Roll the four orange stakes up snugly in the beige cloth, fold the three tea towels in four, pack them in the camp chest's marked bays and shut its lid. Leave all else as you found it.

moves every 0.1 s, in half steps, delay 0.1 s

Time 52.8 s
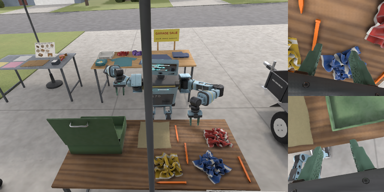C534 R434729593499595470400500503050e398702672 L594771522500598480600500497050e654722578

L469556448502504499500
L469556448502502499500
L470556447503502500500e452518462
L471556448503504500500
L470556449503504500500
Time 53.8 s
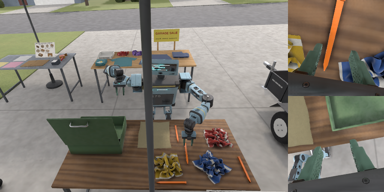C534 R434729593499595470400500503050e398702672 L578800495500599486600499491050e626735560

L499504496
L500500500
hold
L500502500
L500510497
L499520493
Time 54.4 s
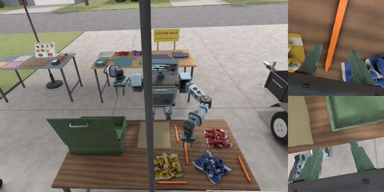C534 R434729593499595470400500503050e398702672 L577802494500599486600499491050e625736560

L497532490500502500500
L495540485
L497546484
L497544484
L498536489
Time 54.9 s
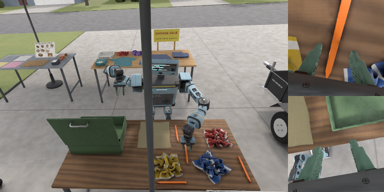C534 R434729593499595470400500503050e398702672 L576810491499599486600499490050e621740559

L498524491
L499512496
L499504498
hold
hold
hold
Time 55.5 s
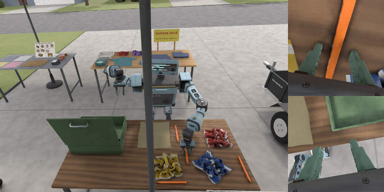C534 R434729593499595470400500503050e398702672 L576816489499599486600499491050e618744558

L500504500
L500508500
L500512500
L500512500
L500512500
L500500500
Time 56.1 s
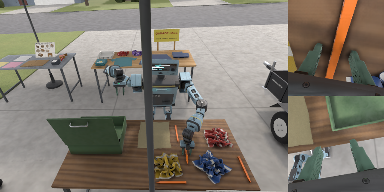C534 R434729593499595470400500503050e398702672 L576818489499599486600500491050e617745558

hold
hold
hold
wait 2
L500498500
L500494500
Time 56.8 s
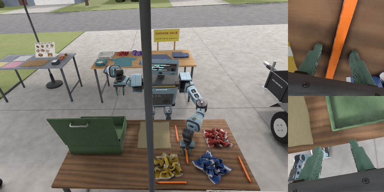C534 R434729593499595470400500503050e398702672 L576818489499599486600499491050e617745558

hold
hold
hold
L500500500500500500493
hold
L500500500500500500493
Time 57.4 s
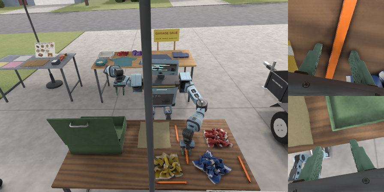C534 R434729593499595470400500503050e398702672 L576817489499599486600499491043e618744558

hold
L500500500500500500493
hold
L500500500500500500493
hold
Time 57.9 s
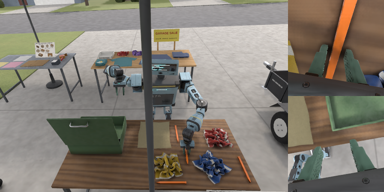C534 R434729593499595470400500503050e398702672 L576817489499599486600499491025e618744558

L500500500500500500493
hold
L500500500500500500493
hold
L500500500500500500495
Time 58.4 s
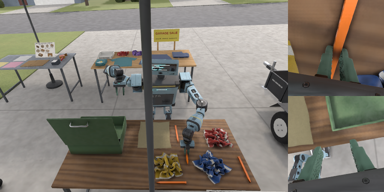C534 R434729593499595470400500503050e398702672 L576817489499599486600499491013e618744558

hold
L500500500500500500495
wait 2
L502482506500498500500
L502462514500494500500
L501438520498490501500
L501430526500484500500
L502446527500476500500
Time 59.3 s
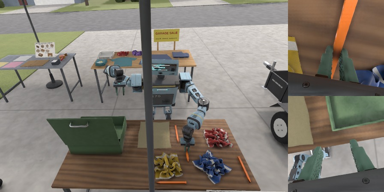C534 R434729593499595470400500503050e398702672 L576810491500599486600499495013e622740559

L502474527500470500500
L504492526500466500500
L501496526500464500500
L502498527500464500500
L502498527500464500500
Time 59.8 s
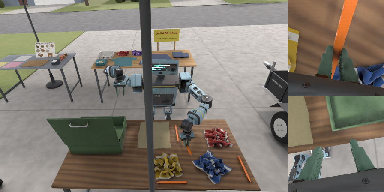C534 R434729593499595470400500503050e398702672 L577802499505599486597499526013e628735561

L502500527501462502500
L503500529501462502500
L503498529500464500500
L502498527500464500500
L502498527500464500500
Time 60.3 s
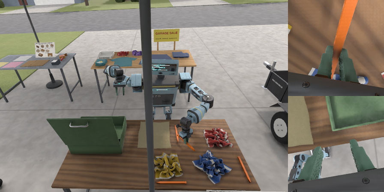C534 R434729593499595470400500503050e398702672 L578801507509599489582499558013e631735562

L502498527500464500500
L504498526500464500500e508492503
L502498527500462500500
L502498527500464500500
L502498527500464500500
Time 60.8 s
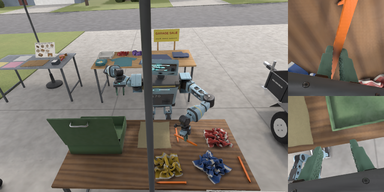C534 R434729593499595470400500503050e398702672 L579801514512599492560499580013e633734563

L502500527500464500500
L501498528500464500500
L502498527500462500500
L502498527500462500500
L501500526500464500500
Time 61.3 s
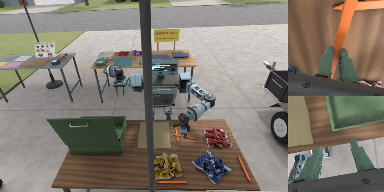C534 R434729593499595470400500503050e398702672 L579800521514599496529499596013e635734564

L498500525500464500500
L498500525500464500500
L498502523500464500500
L500504521500464500500
L497504521500464500500
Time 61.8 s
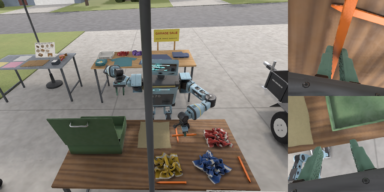C534 R434729593499595470400500503050e398702672 L579801528514599502492499600013e637736565

L494504518500464500500e501498502
L495504515500464500500
L493504516498462501500
L494506518500462500500
L496504517500464500500
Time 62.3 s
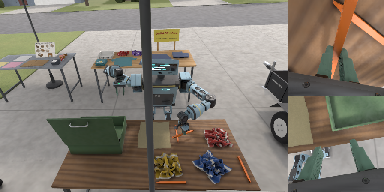C534 R434729593499595470400500503050e398702672 L578802533513599506458499591013e638737566

L494504518500464500500
L494504518500464500500
L494504518500464500500
L495504515498464501500
L495504515498464501500
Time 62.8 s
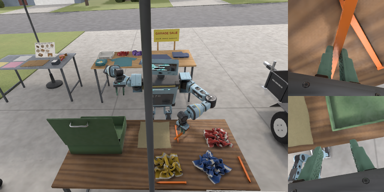C534 R434729593499595470400500503050e398702672 L576803538510599511430499571013e639738567

L496506517500464500500
L494506518500464500500e504500502
L493504516500464500500
L493504516500464500500
L493506516500462500500
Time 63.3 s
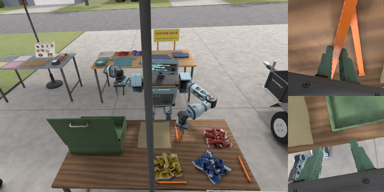C534 R434729593499595470400500503050e398702672 L575804543506599513410499543013e641739568

L495508515500462500500
L498516510500464500500
L498524504500466500500
L498524501500472500500
L500516500500480500500
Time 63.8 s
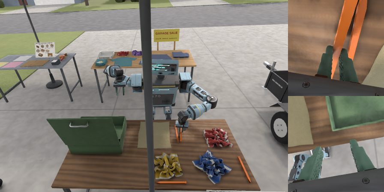C534 R434729593499595470400500503050e398702672 L574808545501599514401500511013e642743569

L500508500500488500500
hold
hold
L498510501498502501500
L495520504
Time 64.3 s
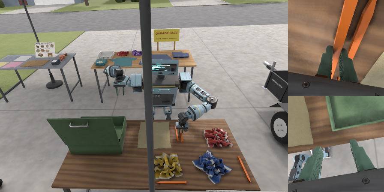C534 R434729593499595470400500503050e398702672 L574810545500599514400499503013e642744569

L495524507
L494520505
L497512503
hold
L500500500
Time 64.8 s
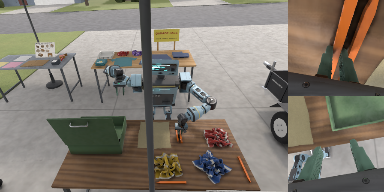C534 R434729593499595470400500503050e398702672 L573815546500599514400499504013e641746569

hold
L500500500
L500502500
L500506500
L500508500
L500506500
L500506500
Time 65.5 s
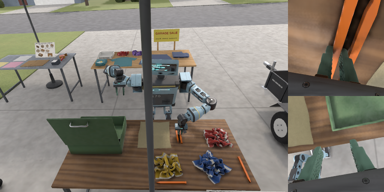C534 R434729593499595470400500503050e398702672 L573816547500599514400499504013e641747569

L500506500
L500506500
L500500500
hold
hold
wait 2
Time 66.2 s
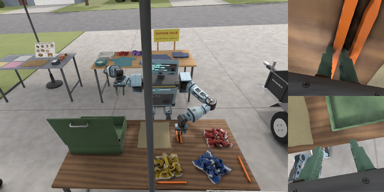C534 R434729593499595470400500503050e398702672 L572817547500599514400499504013e641747569

hold
L500500500500500500510
L500500500498500501508
hold
hold
hold
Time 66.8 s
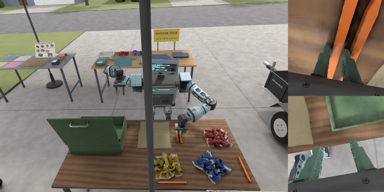C534 R434729593499595470400500503050e398702672 L573817547499599513400498504021e642747570

hold
R503502497 L500496500
R509508492 L500486500
R515516484 L502474499
R522524476 L500460497
R528530468 L499452498499500498500
R533534464 L502448496496500498500
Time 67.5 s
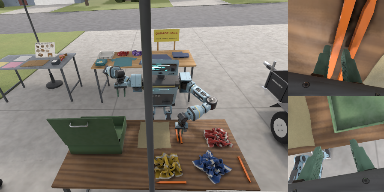C534 R438733588499595470400499503050e397700665 L573810546499599513400498504021e642744569

R537536463502500499500 L505446490492500499500
R543540458504502499500e509452440 L510446484483500502500
R548546454504502499500e521438432 L513444478474500501500
R549548453504500499500e530434427 L513444475472500501500
R548546451506500498500 L513444475472500501500
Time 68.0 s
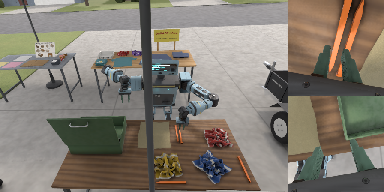C534 R449744577498596473400499504050e400686648 L575795543499600497400499504021e647736572

R548546451506502498500 L513442475472500501500
R549546450504502499500 L513442475472500501500
R549546450504502499500 L513442475472500501500
R548546448504500499500e542482401 L513440475472500501500e517472517
R546546450506500500500e528508397 L513440475472502501500e518472518
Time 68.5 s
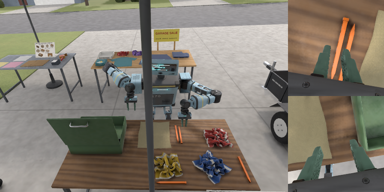C534 R462757563499598479400500504050e413674622 L578779536498596471400500504021e652729576

R543544455504502499500e520524407 L512446477473502499500e516478515
R535534464504502499500e514526427 L510458481479500500500
R523522475e507522452 L507472489486500502500
R510508487 L503486495493500501500
R503502497
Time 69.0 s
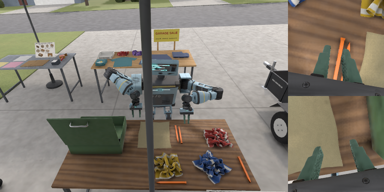C534 R472766554499599483400500505050e416680605 L581768531497588453400500505021e655725579

hold
hold
hold
B500502500
B500505500
B500509500
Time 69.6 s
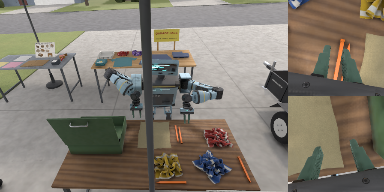C534 R472766554499598483400500505050e417679605 L581768531498588453400500505021e656725579

B500512500
B500515500
B500518500
B499521499
B499523499
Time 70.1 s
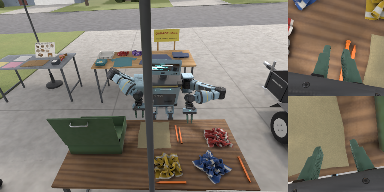C534 R480766554499598483400500505050e426679605 L589768531498588453400500505021e665725579

B500526500
B500528500
B500530500
B499532499
B499534499
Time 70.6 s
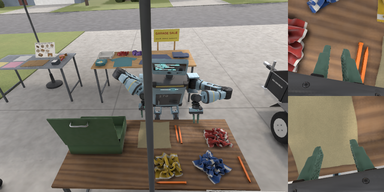C534 R495766553499598483400500505050e441679605 L604768531498588453400500505021e680725579

B499536500
B500537500
B500538499
B499538499
B499539500
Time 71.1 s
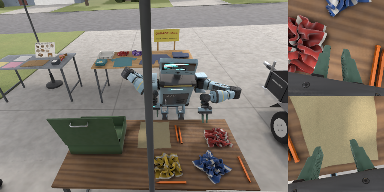C534 R515766553499598483400500505050e461679605 L624768530498588453400500505021e700725578

B499539500
B500539499
B500539499
B500539500
B499538500
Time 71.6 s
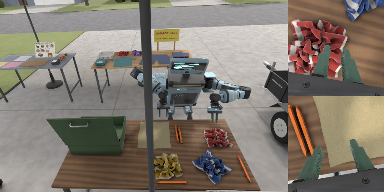C534 R536766553499598483400500505050e483679605 L645768530497588453400500505021e722725578

B499537499
B499535499
B500534500
B500532500
B499531500
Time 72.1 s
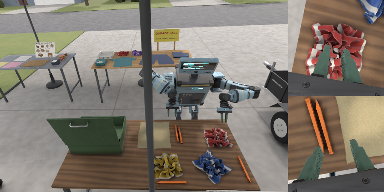C534 R555766553499598483400500506050e502679605 L664768530497588453400500506021e741725577

B499529499
B500526499
B500523500
B500520500
B500518500
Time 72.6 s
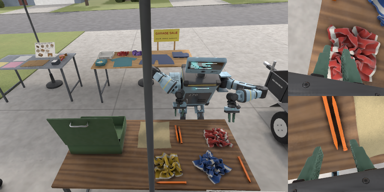C534 R569766553499598483400500506050e513679605 L677768529497588453400500506021e752725577

B500515500
B499512500
B499509500
B500506500
hold
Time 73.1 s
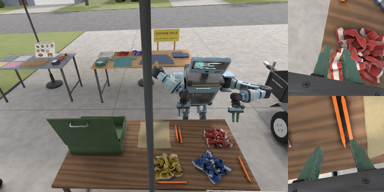C534 R576766553499598483400500506050e521679605 L685768529497588453400500506021e760725577

hold
B500501500
B500502500
B500503500
B500504500
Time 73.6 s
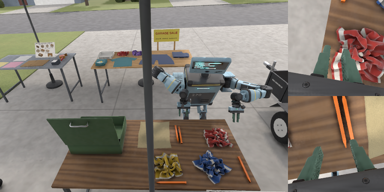C534 R577766553499598483400500506050e522679605 L686768529497588453400500506021e761725577

B500505500
B500506500
B500507500
B500507499
B500508499
